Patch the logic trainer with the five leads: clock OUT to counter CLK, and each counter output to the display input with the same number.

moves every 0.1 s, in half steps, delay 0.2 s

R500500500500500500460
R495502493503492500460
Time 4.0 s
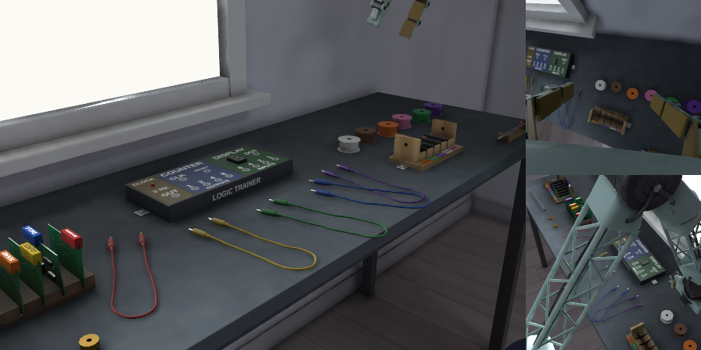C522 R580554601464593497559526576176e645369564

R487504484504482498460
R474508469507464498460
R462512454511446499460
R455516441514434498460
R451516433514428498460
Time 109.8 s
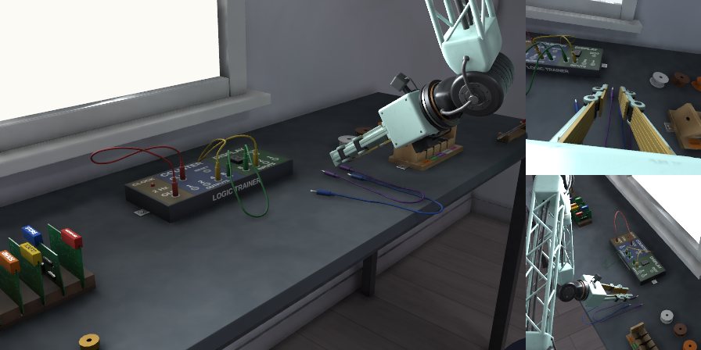C522 R546607526445558560574500568030e554447465

hold
R500500500
hold
hold
R495510506
R490522513
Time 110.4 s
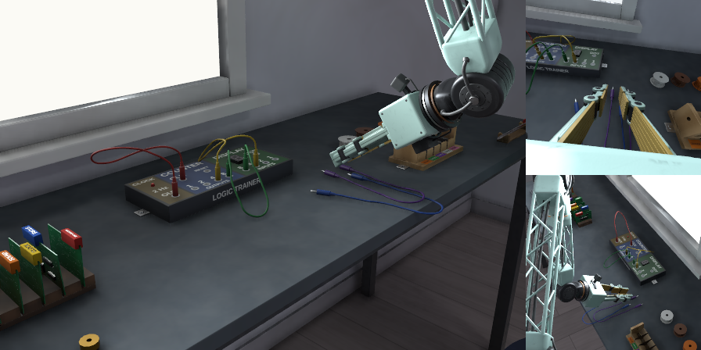C522 R546607526445558560574500568030e554447465

R483534518500498500500
R483536518
R486530514
R491522511
hold
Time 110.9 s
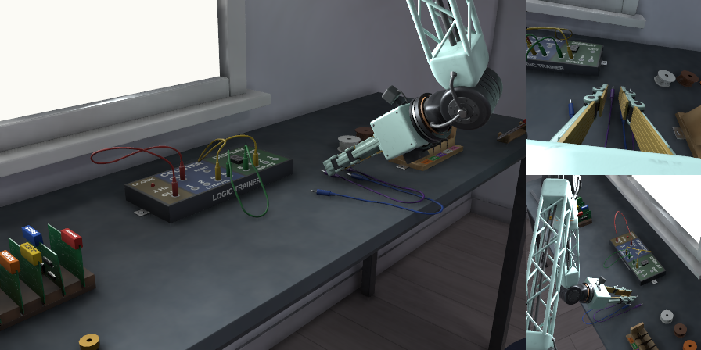C522 R543614530444557560573500568030e550454470

R499502502
hold
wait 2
R500502500500500500490
R500502500500500500490
R500502500500500500490
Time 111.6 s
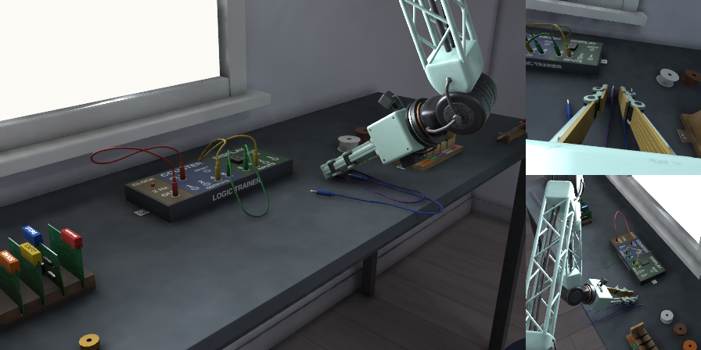C522 R542616531444557560573500568030e548457472

R500500500500500500480
hold
hold
hold
hold
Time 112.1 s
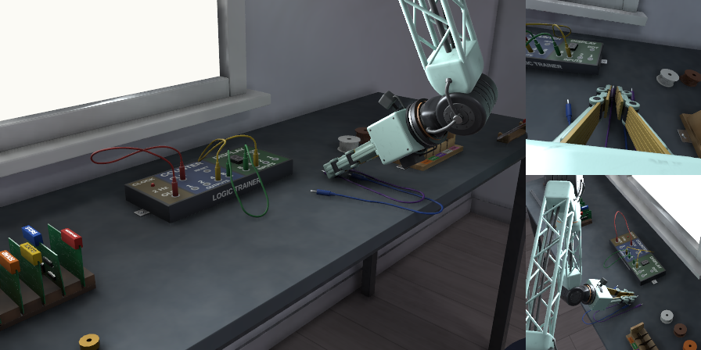C522 R542616531444557560573500568010e548457472

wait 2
R500494500
R500486500
R498476499504504495500
R493468497509508489500
R487464494512518482500
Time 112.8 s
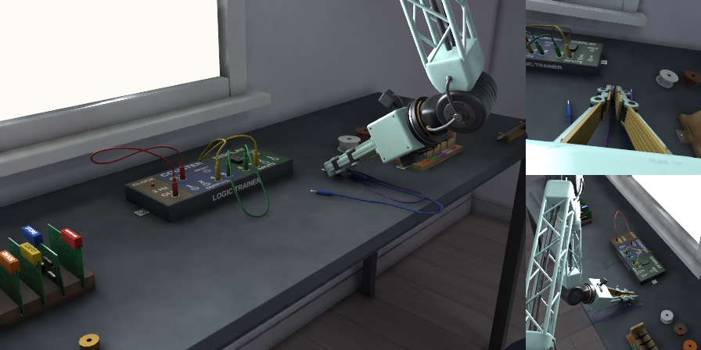C522 R542615531444557560573500568009e549456472

R481462492510526475500
R476462491500532474500
R472462493490532477500
R470464496483530479500
R468466498477528484500
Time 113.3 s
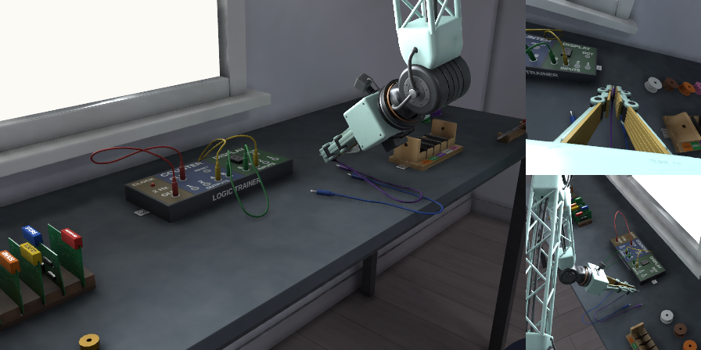C522 R538606530465560572582482554009e558437467

R466468501472528488500
R463468504470524489500
R462470506468522489500
R461472507466520491500
R460476509467518494500
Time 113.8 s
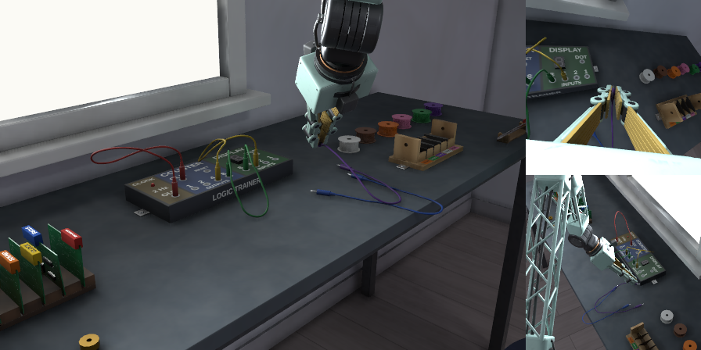C522 R529597530495577563591478535009e567418482

R460480509467518494500
R461484510464516494500
R461488510462514493500
R463492511461514494500
R464498513458512495500
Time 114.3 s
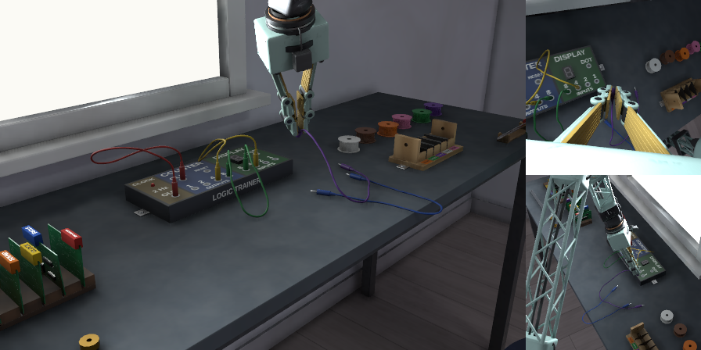C522 R518590531510593537595480525009e570410501

R468502515455510495500
R470506515450510496500
R475512516444512496500
R478518518439512500500
R481522521435512504500
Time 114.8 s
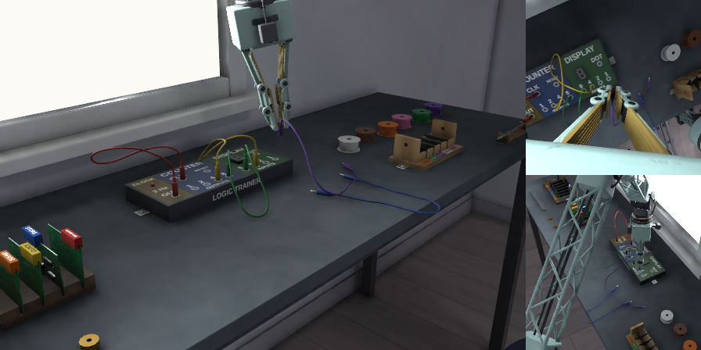C522 R508589534517598499596483522009e569415524

R483526518439510505500
R487528513448508507500
R493530505467506507500
R499528502485504503500
R501522496
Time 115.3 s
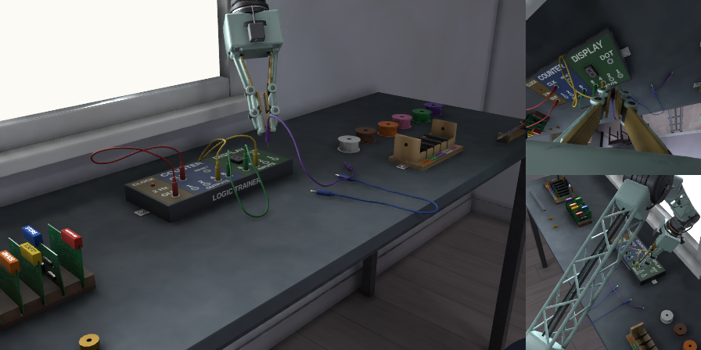C522 R502594538513586450598497520009e565433553

R502516497501500498500
R503510500
hold
hold
hold
